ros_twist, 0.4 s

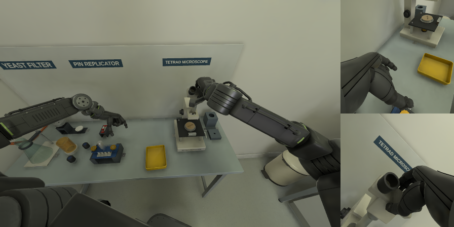R 582 49 362, 53 20 -82, 76 31 57, 33, tips 13 16 104, 17 61 105, 3 61 105, -11 61 102, -23 59 92. L 393 386 183, -34 -41 -85, -94 23 26, 47, tips 13 1 104, 12 -80 106, 5 -37 62, -8 -33 56, -18 -33 50. Base. Camera 133 30 635, 69 23 -69, 32 -95 0

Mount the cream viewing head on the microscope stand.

right_twist: {linear: {x: -0.002, y: 0.002, z: -0.001}, angular: {x: 0.00, y: 0.00, z: 0.00}}
right_gripper: {position: 0.018}
right_thumb: {thumb_x: 0.000, thumb_y: 0.000, thumb_z: 0.000}
right_index: {index_x: 0.000, index_y: 0.000, index_z: 0.000}
right_middle: {middle_x: 0.000, middle_y: 0.000, middle_z: 0.000}
right_ring: {ring_x: 0.000, ring_y: 0.000, ring_z: 0.000}
right_little: {little_x: 0.000, little_y: 0.000, little_z: 0.000}
left_twist: {linear: {x: -0.131, y: 0.195, z: -0.033}, angular: {x: 0.46, y: -0.40, z: 0.26}}
left_gripper: {position: 0.047}
left_thumb: {thumb_x: 0.000, thumb_y: 0.000, thumb_z: 0.000}
left_index: {index_x: 0.000, index_y: 0.000, index_z: 0.000}
left_middle: {middle_x: 0.000, middle_y: 0.000, middle_z: 0.000}
left_ring: {ring_x: 0.000, ring_y: 0.000, ring_z: 0.000}
left_little: {little_x: 0.000, little_y: 0.000, little_z: 0.000}
cmd_vel: {linear: {x: 0.000, y: 0.000}, angular: {z: 0.000}}
